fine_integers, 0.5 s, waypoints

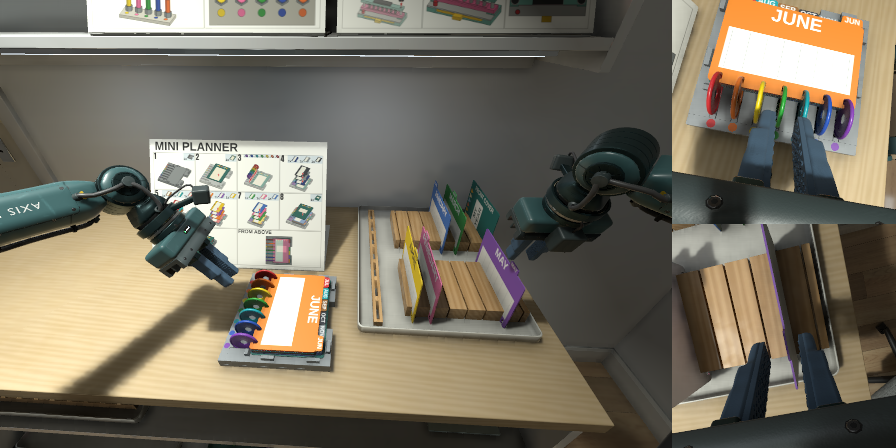R 462 -373 163, 33 -7 -94, -16 -99 1, 24. L 505 145 119, -9 -59 -80, -99 17 -2, 15. Base. Head -6 35. Camera 117 -9 490, 81 -9 -57, -11 -99 0
46179,-37274,16329,30446,-2480,5330,2400,50534,14509,11908,16792,-19958,5692,1501,0,0,0,-1053,6121

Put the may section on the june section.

46267,-37330,12231,30513,-2633,5353,2400,50532,14505,11904,16791,-19958,5691,1501,12,18,6,-1031,6121
